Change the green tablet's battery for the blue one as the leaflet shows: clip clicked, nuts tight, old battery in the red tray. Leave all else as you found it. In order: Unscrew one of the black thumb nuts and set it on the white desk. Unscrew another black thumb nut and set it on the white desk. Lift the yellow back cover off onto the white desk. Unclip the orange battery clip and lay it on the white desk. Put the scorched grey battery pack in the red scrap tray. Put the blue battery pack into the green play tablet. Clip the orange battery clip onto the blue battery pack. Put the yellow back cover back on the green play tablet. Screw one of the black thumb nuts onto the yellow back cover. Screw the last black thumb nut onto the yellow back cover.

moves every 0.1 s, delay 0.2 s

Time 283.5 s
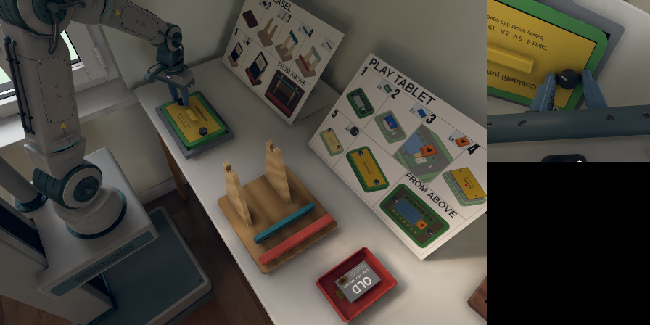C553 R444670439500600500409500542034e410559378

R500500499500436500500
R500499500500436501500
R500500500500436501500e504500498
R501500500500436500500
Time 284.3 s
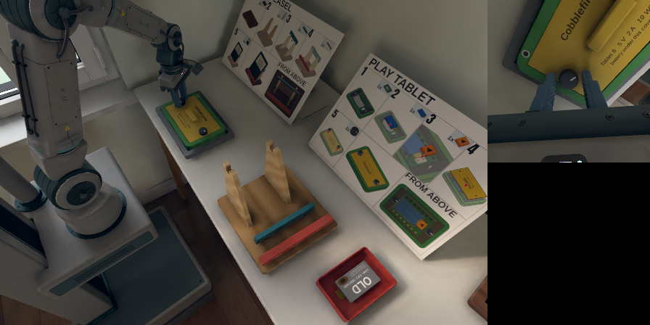C553 R444670439500600500477500403034e415559375

R500499500501438500500
R500500499500445500500
R500500500500453500500
R500500500500467501500e510502495
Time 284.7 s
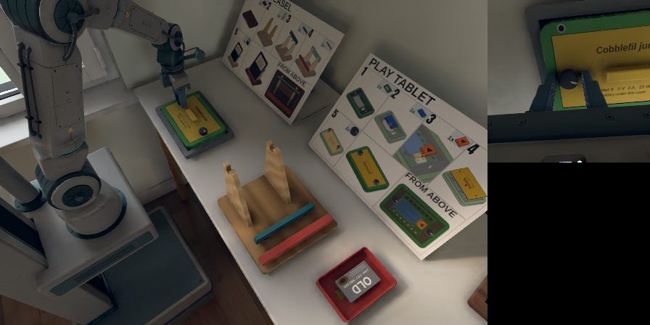C553 R444670439500600500561500421034e418559373

R500500500500483500500
hold
hold
hold
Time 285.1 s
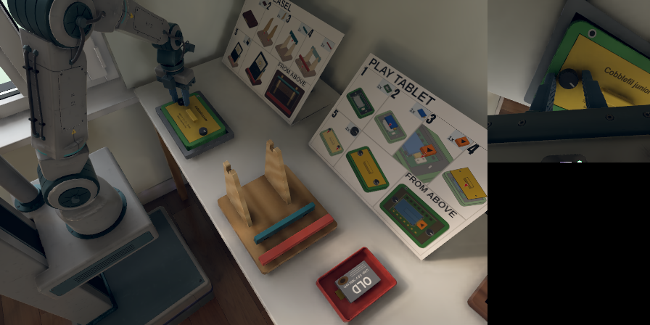C553 R444670439500600500591500459034e421560372

R501500500500500501466
R501499501500503501500
R501500500500518500500
R500500500500535499500
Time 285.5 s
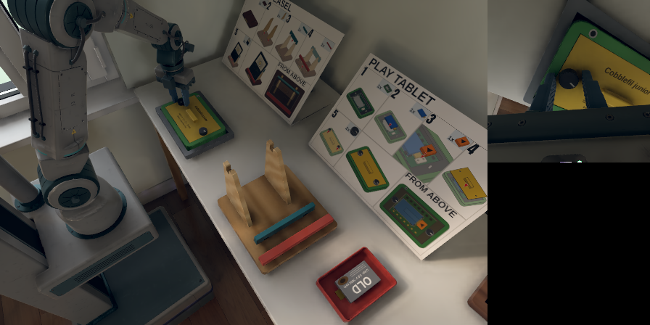C553 R444670439500600500591500459034e422560372

R499500500500548499500
R500500500500555500500
R500500500500559500500
R500500500500560500500
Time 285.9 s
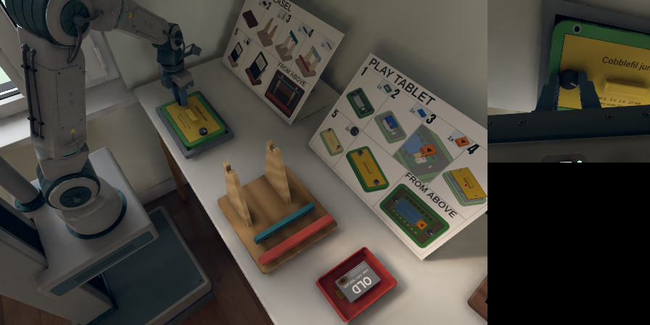C553 R445670439500600500559500419024e419559373

R500500500500560499500
R500500500500560499500
R500500500500560500500
R500500500500560500500
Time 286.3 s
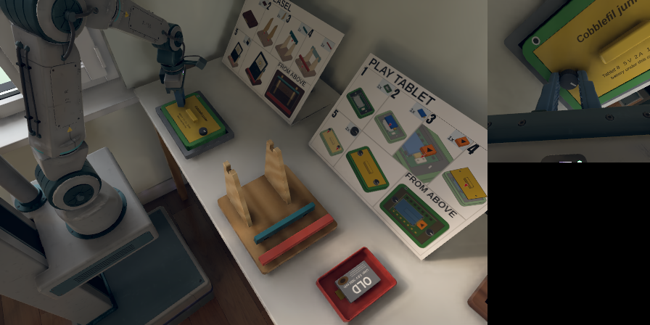C553 R445670439500600500480500402024e416559375

R500500500500560500500
R500500501499560500500
R500500501499560500500
R500500500500560500500
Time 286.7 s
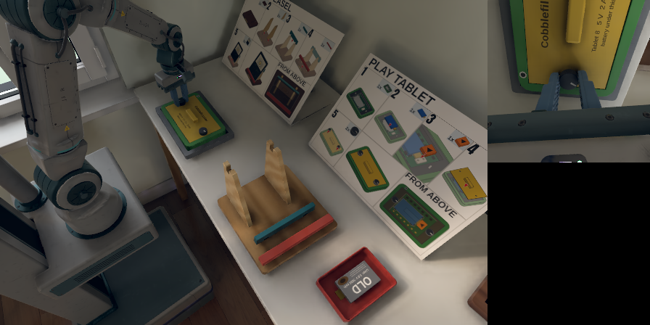C553 R444670439500600500420500440024e414559376

R499500500500560500500
R500500500500560500500
R500500500500560500500
R500500500499560500500
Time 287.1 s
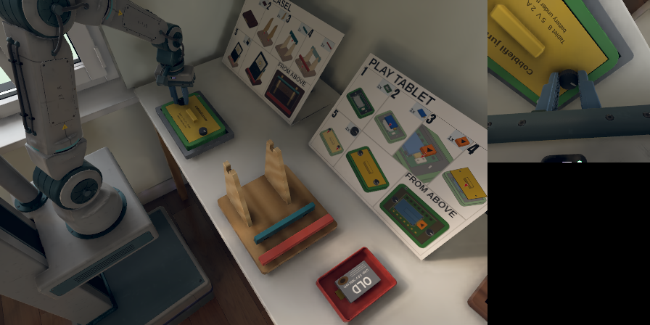C553 R444670439500600500405500530024e411559377

R500500500499560500500
R500500500499560499500
R500499500500560499500
R500499499499560499500
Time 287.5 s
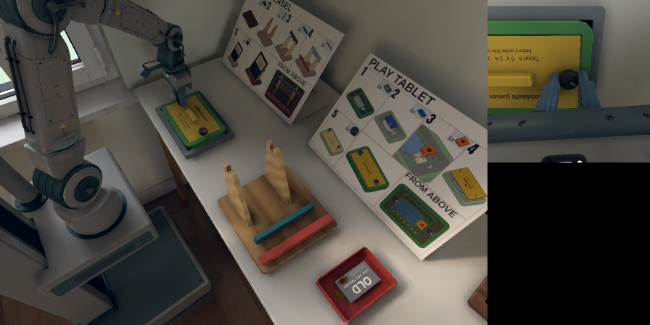C553 R444670440499600500449500586024e409559379

R500499499499560499500
R500499499499560500500
R500499500500560500500
R500499500500558500500
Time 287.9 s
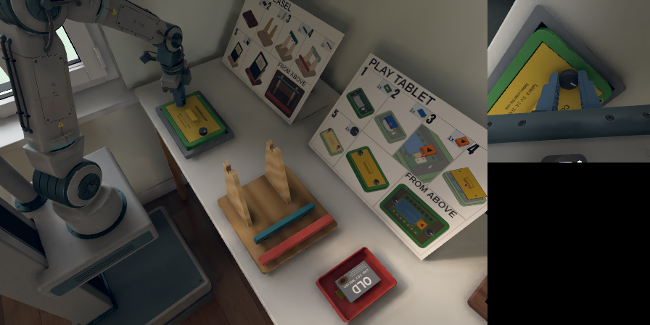C553 R444670439500600500530500595024e407559380

R499499500499549500500
R500499500499540500500
R500499500500535500500
R500499500500534500500
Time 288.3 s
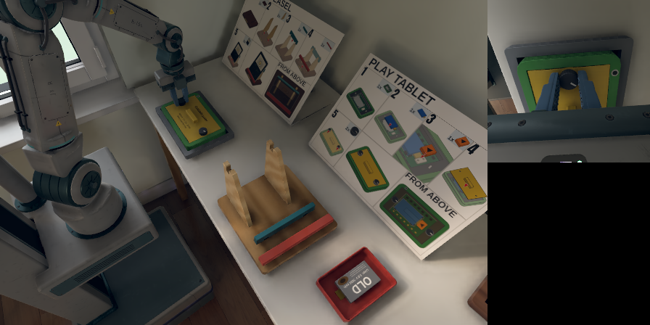C553 R444670439500600500588500547024e404559381

R500499499500534500500
R500499500500534500500
R500499500500534500500
R500499500500533499500
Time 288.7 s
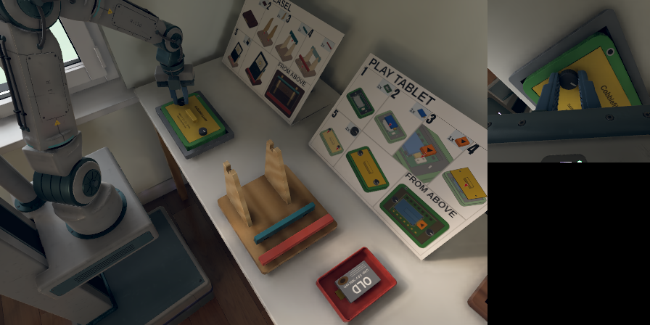C553 R444670440500600500600500500024e403559382

R500499500500529499500
R500499499500525500500e491501506
R500500499499522500500e482504513
R499499499499514500500e482504512
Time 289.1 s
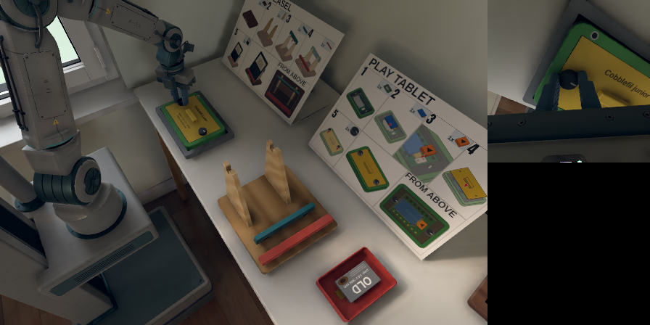C553 R444670440500600500590500457024e401559383

R499499500
R500499500500502500500
hold
hold
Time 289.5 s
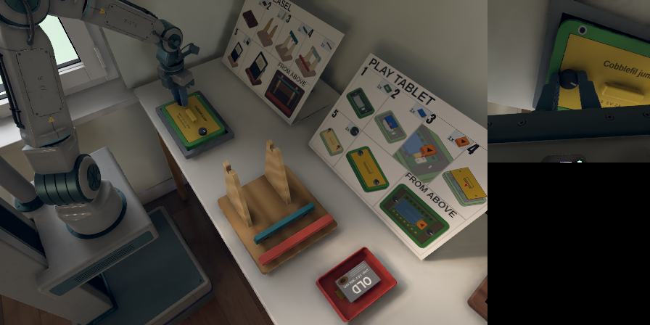C553 R444670440500600500580500440024e395560387

R500499499500500500510
hold
hold
hold
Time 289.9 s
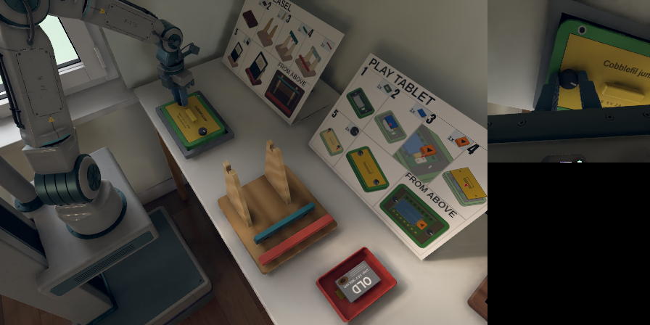C553 R444670440500600500579500439034e395560387

R500500500500493500500
R500500500500477500500
R500500500500461500500
R500500500500450500500
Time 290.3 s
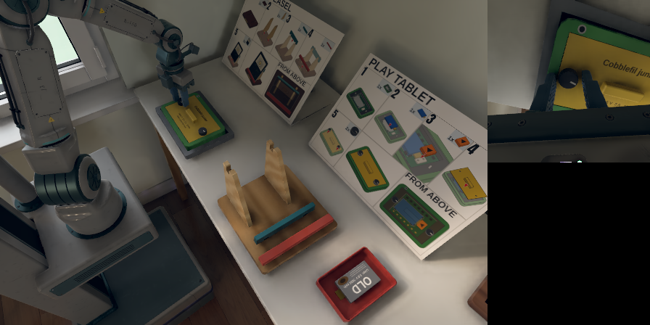C553 R444670439500600500581500442034e396560387

R500500500500444501500
R500500500500442501500
R500499500500442501500
R500499500501443500500
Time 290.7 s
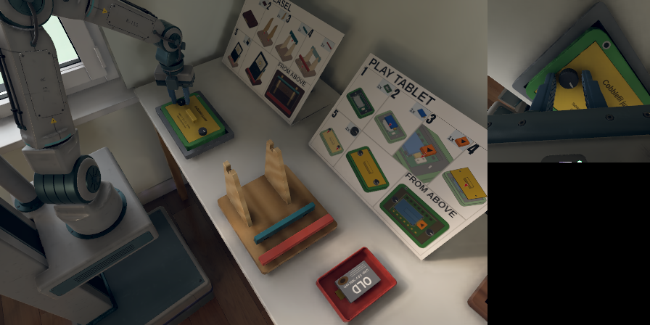C553 R444670439500600500600500502034e399560385

R500500500501443501500
R500500500500442501500
R501500500500442500500
R501500500500442500500
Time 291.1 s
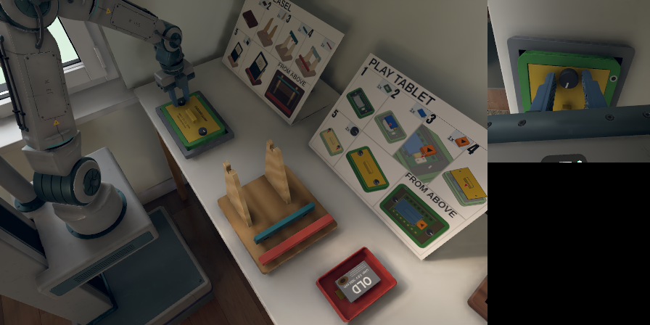C553 R444670439500600500568500573034e402559382

R500500499500445500500
R500499500500450501500
R500499500500463501500
R501500500500480500500
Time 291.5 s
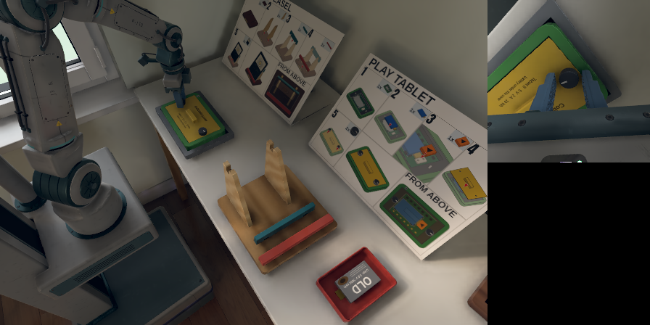C553 R444670439500600500495500600034e405559381

hold
hold
hold
R499500500500501500466
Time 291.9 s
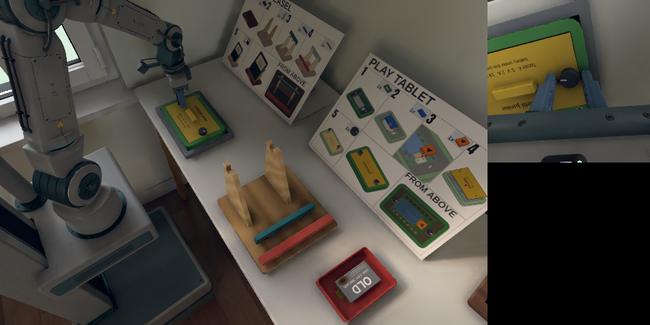C553 R445670439500600500461500592034e406559380

R499500500500503500500
R499500500500515500500
R500500500500528500500
R500500500500536500500
R500500500500488500500
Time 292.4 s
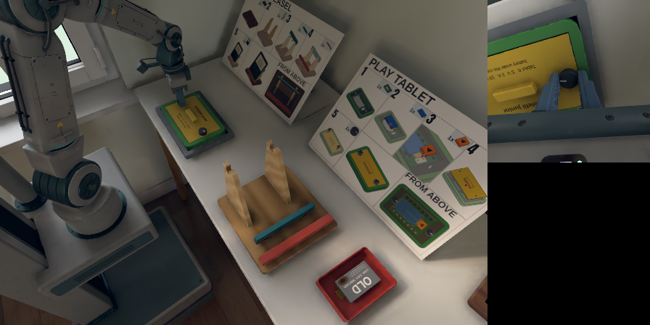C553 R444670439500600500468500595024e406559380

hold
hold
hold
hold
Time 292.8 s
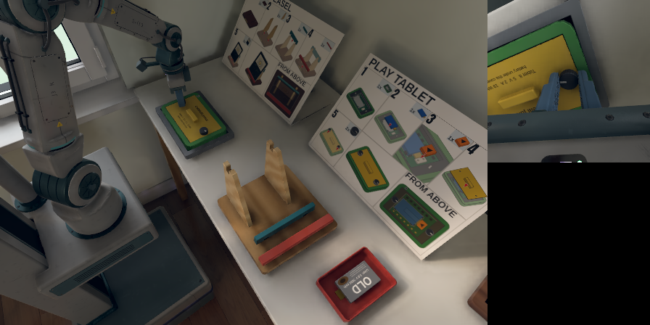C553 R444670439500600500471500596024e406559380

R500500500500499500520
hold
hold
hold
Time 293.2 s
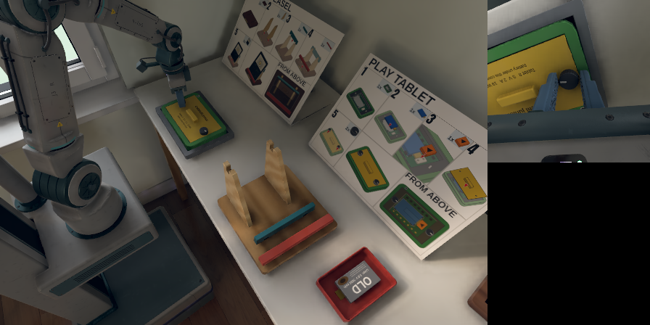C553 R444670439500600500470500595043e406559380

R500495500
R500488500
R499477498500492500500
R497466494500477500500
R495460490500461500500
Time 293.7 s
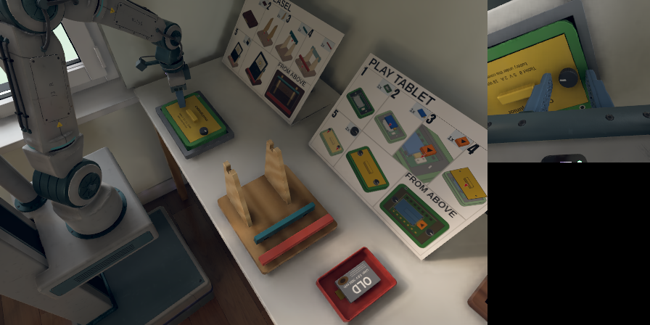C553 R444667439500600500469500595044e406558379

R493462487500449500500
R492468487500444501500
R492471486500444501500
R494476488500452500500
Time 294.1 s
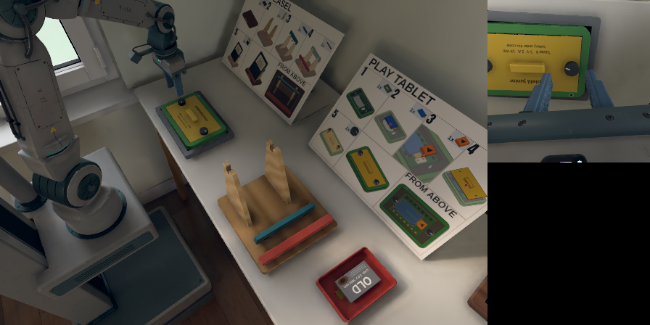C553 R442653436500600500429500571044e402555368

R495482492499465500500
R497490495499479500500
R499495498
R500498499500498500500
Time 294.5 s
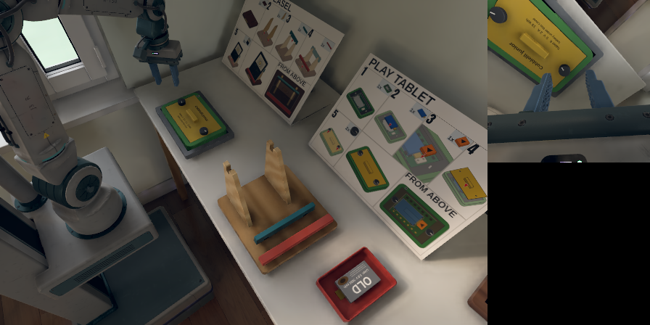C553 R440643431500600501401500512044e399553360

R500500501
hold
hold
hold
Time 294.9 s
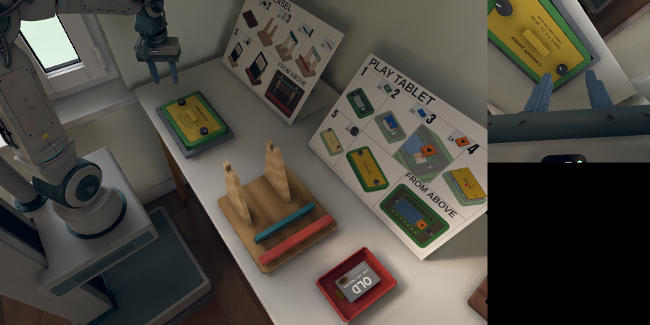C553 R440642431500600500400500504044e399553359

hold
hold
hold
hold
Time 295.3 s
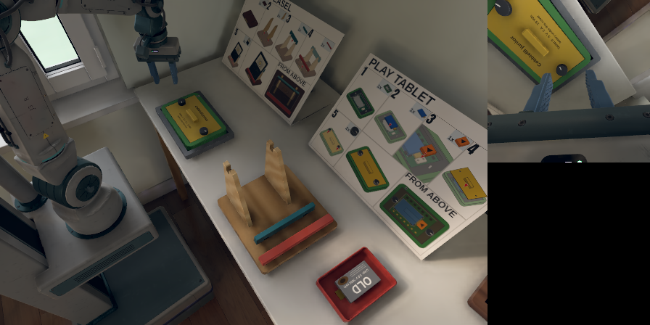C553 R439642431500600500400500504044e399553359

hold
hold
hold
hold
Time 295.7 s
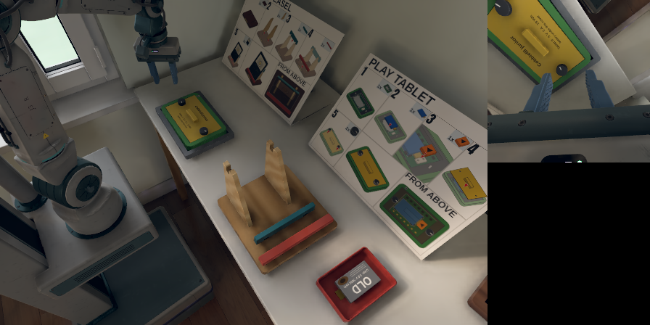C553 R439642431500600500400500504044e399553359

done
